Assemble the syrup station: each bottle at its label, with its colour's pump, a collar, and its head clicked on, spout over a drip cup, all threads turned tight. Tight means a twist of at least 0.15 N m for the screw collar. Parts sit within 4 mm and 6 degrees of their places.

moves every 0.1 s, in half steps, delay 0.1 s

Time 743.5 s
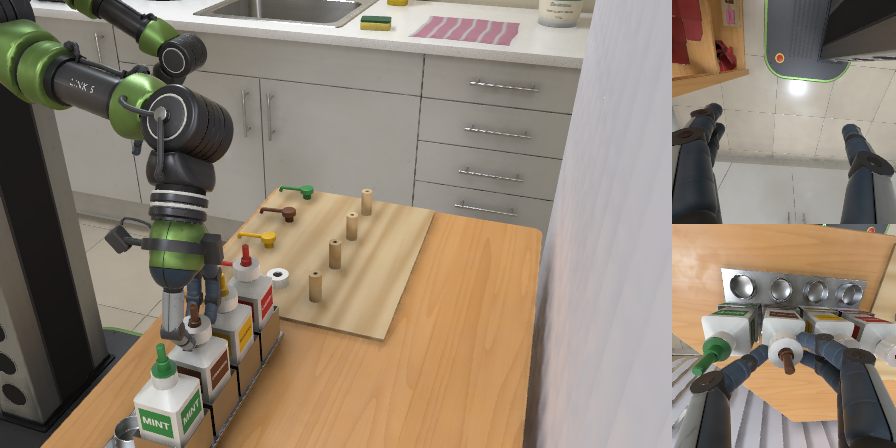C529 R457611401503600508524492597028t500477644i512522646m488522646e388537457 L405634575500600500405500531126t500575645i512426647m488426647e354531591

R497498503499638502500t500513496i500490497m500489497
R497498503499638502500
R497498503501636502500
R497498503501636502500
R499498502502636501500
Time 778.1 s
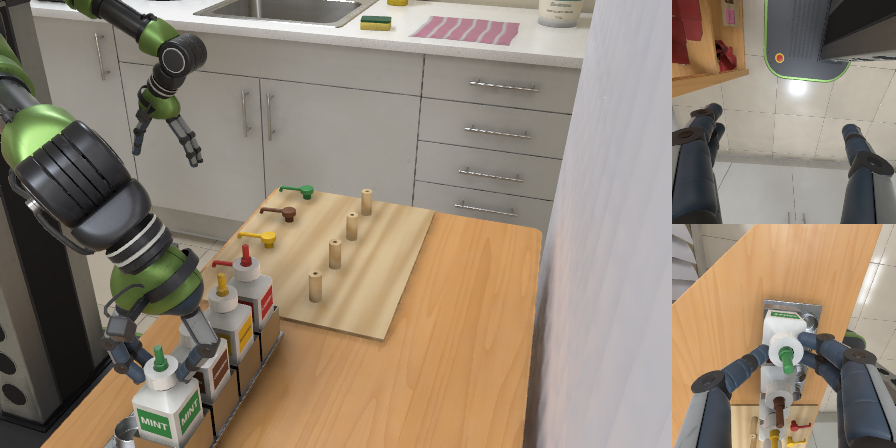C529 R453612384492600502402492518029t500477645i512523646m488522646e383536449 L405634575500600500405500531126t500575645i512426647m488426647e354531591

R501498502499530498500
hold
hold
R498498501
hold
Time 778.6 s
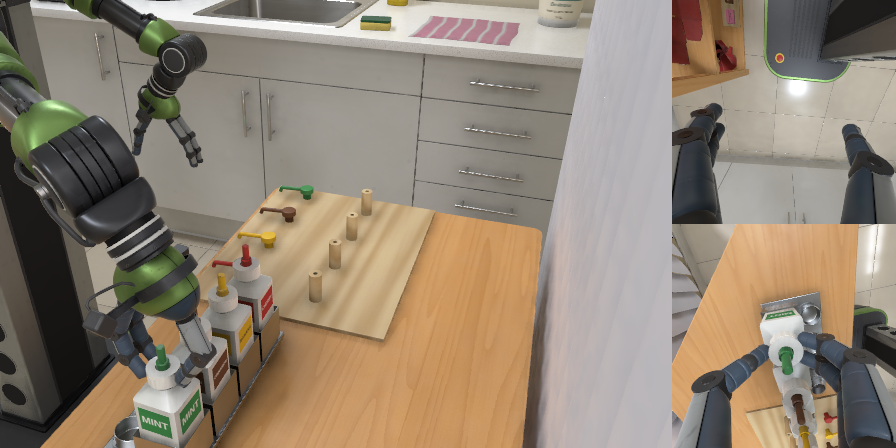C529 R453612384494600503409493541028t500477645i512523646m488522646e382537451 L405634575500600500405500531126t500575645i512426647m488426647e354531591

hold
R498496501500496500500t500507498i500494498m500494498
R499496502500490500500t500501500i500499500m500499500
R499496502500478500500t500499500i500502500m500501500
R499496502500464500500t500497500i500503500m500503500
R499498502500442500500t500497500i500504500m500504500
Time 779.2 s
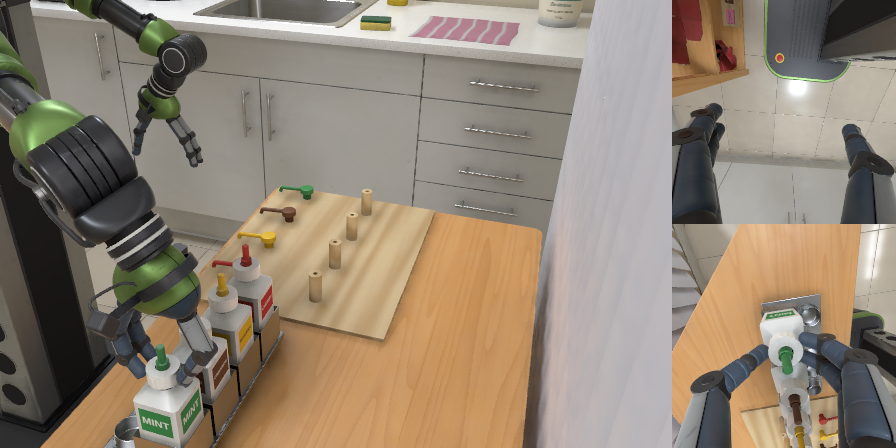C529 R453611384494600503406493534032t500475645i512525646m488524647e382537450 L405634575500600500405500531126t500575645i512426647m488426647e354531591

R499498502500420500500
R499498504500394500500i500501500
R499498504499374498500t500499500
R501498502501362498500t500498500i500501500m500501500
R499498502501356498500
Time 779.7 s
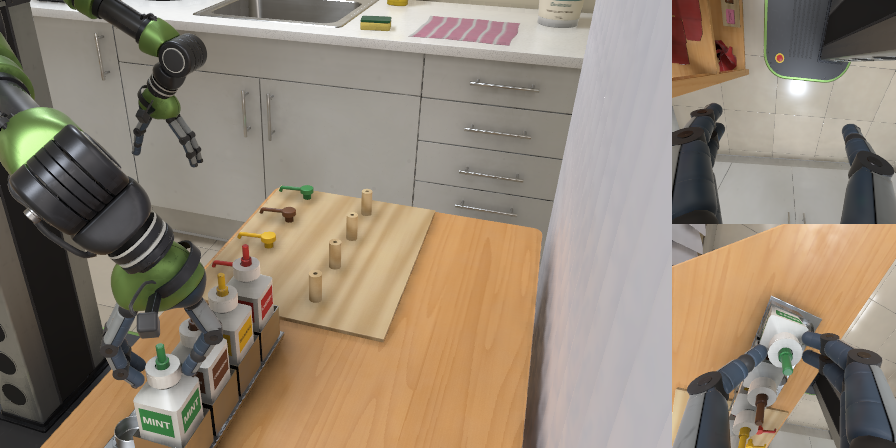C529 R452611384492600498405492470038t500473645i512528646m488527647e385534445 L405634575500600500405500531126t500575645i512426647m488426647e354531591

R499496502502354499500
R497496505502354499500
R497496505502354499500t500499500
R497496505502354501500
R497496503502354501500
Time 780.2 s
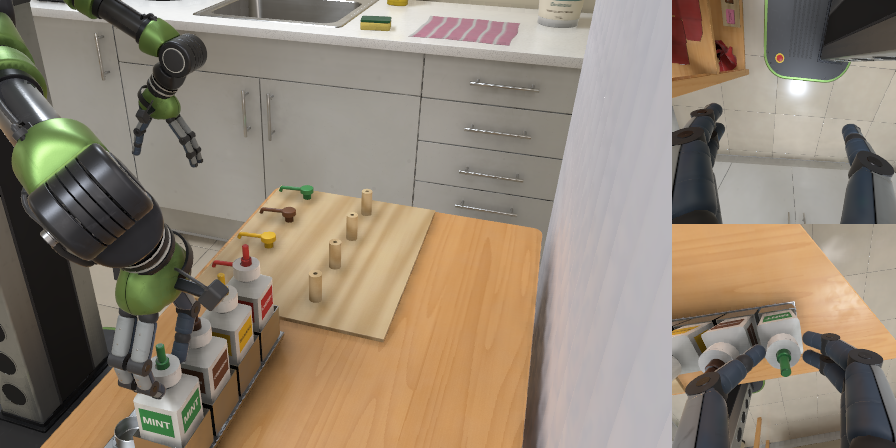C529 R452612384498600492475492404040t500471645i512528646m488528647e394527434 L405634575500600500405500531126t500575645i512426647m488426647e354531591

R497496503502354501500
R495496504502354501500
R497496503501354502500
R497496503501354502500
R497496503501354502500
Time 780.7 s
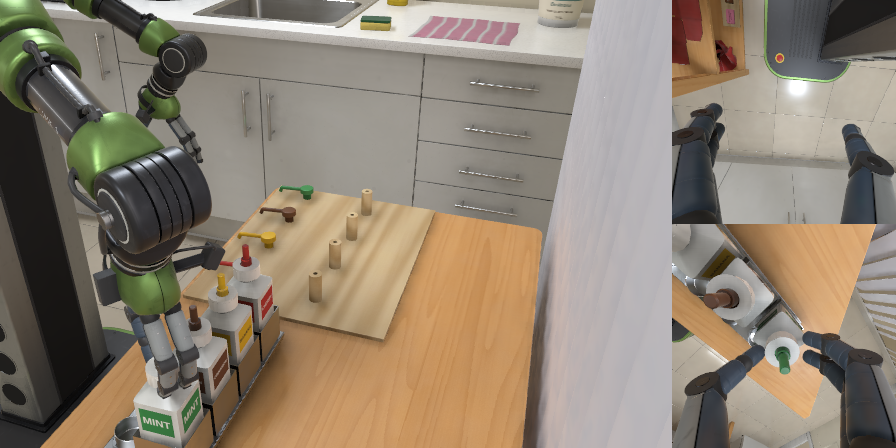C529 R452612384506600495569492428041t500470645i512528646m488528647e404519429 L405634575500600500405500531126t500575645i512426647m488426647e354531591

R496496501499354502500
R496498501499354502500
R496498501499354502500
R498498501499354502500
R498498501498354501500
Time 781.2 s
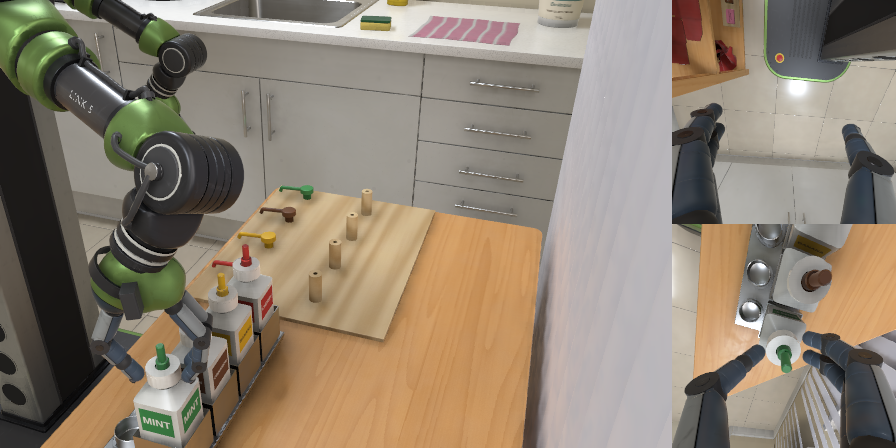C529 R452611384507600502598492520041t500470645i512528646m488528647e403524437 L405634575500600500405500531126t500575645i512426647m488426647e354531591

R498498501498354501500
R498498499498354501500
R500498500498354499500
R500498500498354499500
R500498500498356499500
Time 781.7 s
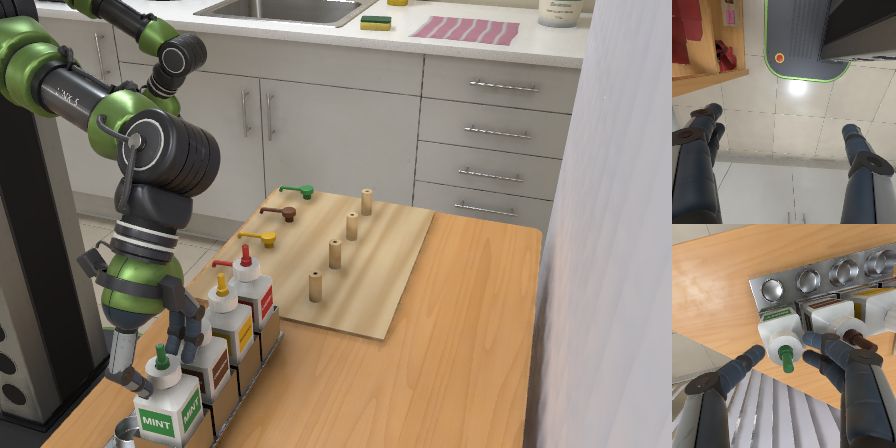C529 R452611384502600508534492594041t500470645i512528646m488528647e393533448 L405634575500600500405500531126t500575645i512426647m488426647e354531591

R500498500497372497500
R501498498497392497500
R501498498497420497500
R499498498499446498500
R500498500499470498500
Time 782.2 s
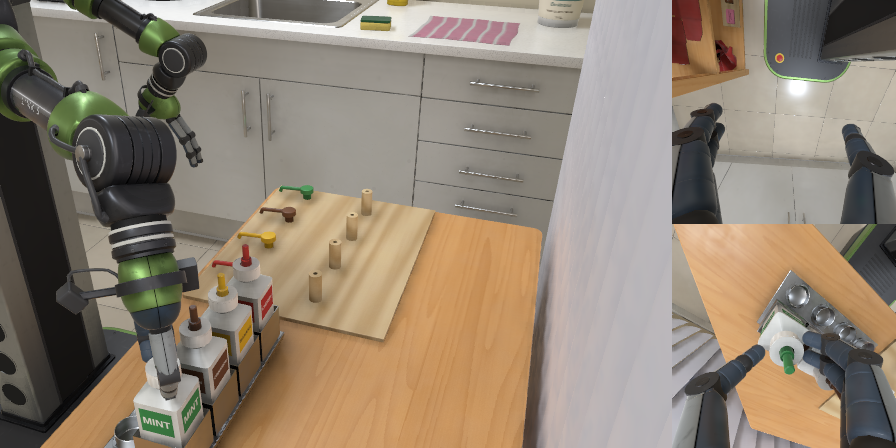C529 R452611384497600507461493592041t500470645i512528646m488528647e384537452 L405634575500600500405500531126t500575645i512426647m488426647e354531591

hold
R499498502
hold
hold
R498500501500504500500t500503500i500496500m500496500
R498500501500508500500t500504500m500495500
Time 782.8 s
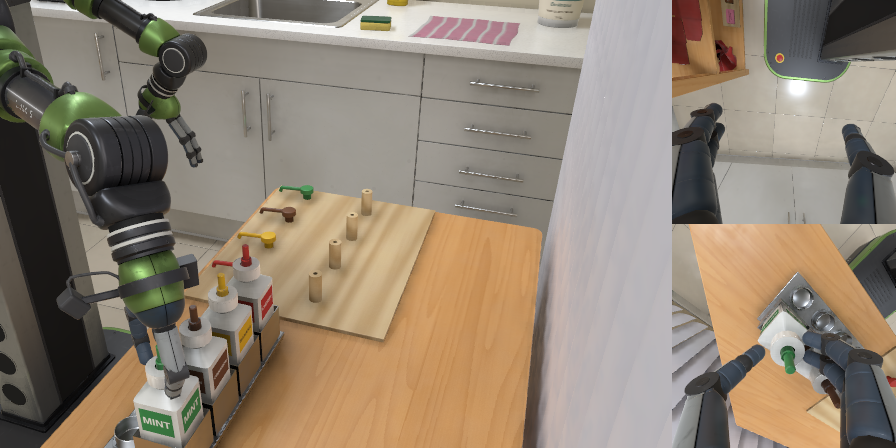C529 R453611384497600506449493586041t500470645i512528646m488528647e383537453 L405634575500600500405500531126t500575645i512426647m488426647e354531591

R498500501500518500500t500504500i500496500m500495500
R499500502500530500500t500504500i500496500m500495500
R499498502500550500500t500504500i500496500m500496500
R497498503500568500500t500504500i500496500
R496498501500592500500t500504499i500497499m500496499
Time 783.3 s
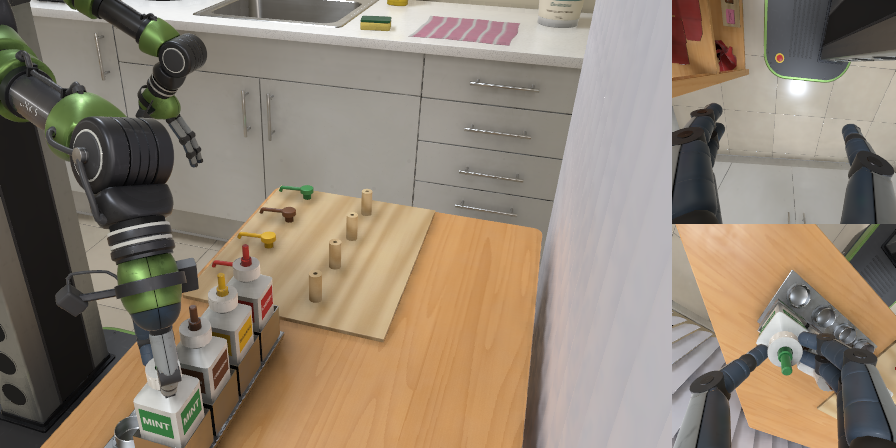C529 R452612384497600507463493593031t500475645i512523646m488523647e384537452 L405634575500600500405500531126t500575645i512426647m488426647e354531591

R496498501500612500500t500509497i500493498m500492497
R496498501498624501500t500514495i500489497m500488496
R498498501498630501500
R498498501498630501500t500514495i500489496m500487496
R498498501499628502500
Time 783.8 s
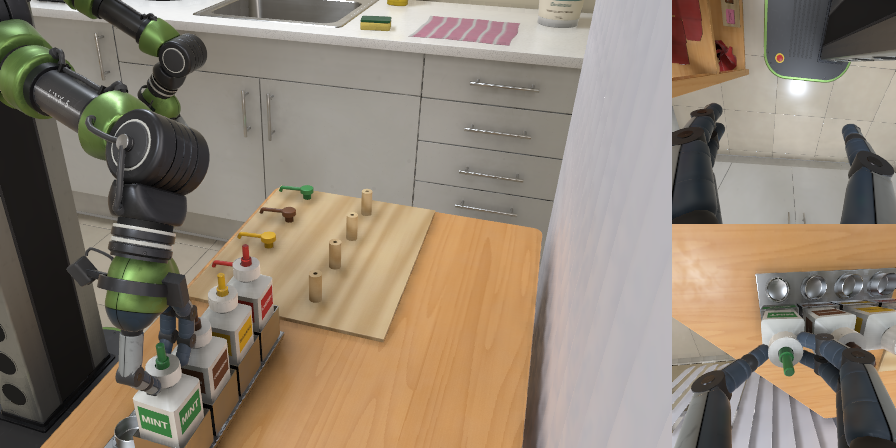C529 R452612384503600507535492593028t500477645i512522646m488522646e391534449 L405634575500600500405500531126t500575645i512426647m488426647e354531591

R496496501499614502500
R496496501501598502500i500489497
R497496503501584502500
R499496502501578502500
R499496502500576500500
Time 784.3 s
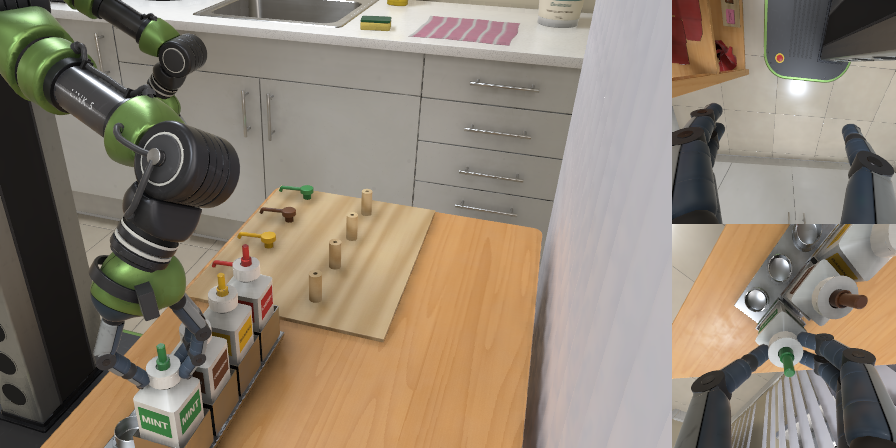C529 R452612384507600503590493542027t500477644i512522646m488521646e400527441 L405634575500600500405500531126t500575645i512426647m488426647e354531591

R499498502500576500500
R497498503500574500500
R499498502500574500500
R499498504502574499500
R499496502502574499500
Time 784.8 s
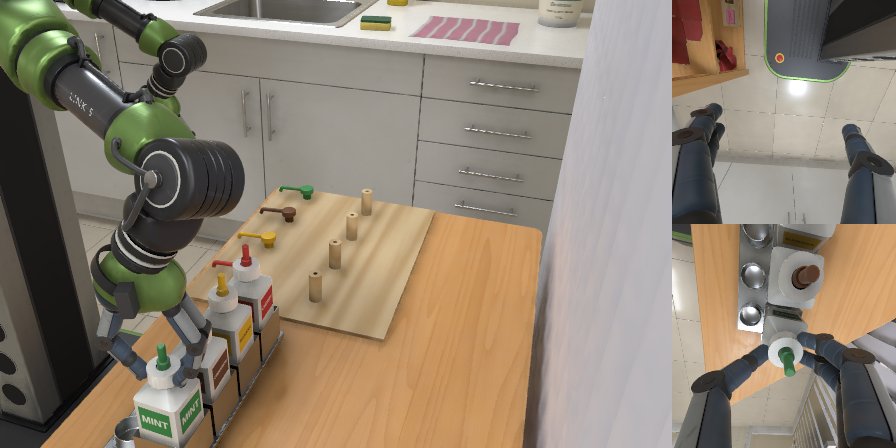C529 R452612384507600499599493491027t500477644i512522646m488521646e405522435 L405634575500600500405500531126t500575645i512426647m488426647e354531591

R499496502502576499500
R499496502500574500500
R499498502500478500500
hold
R498498501
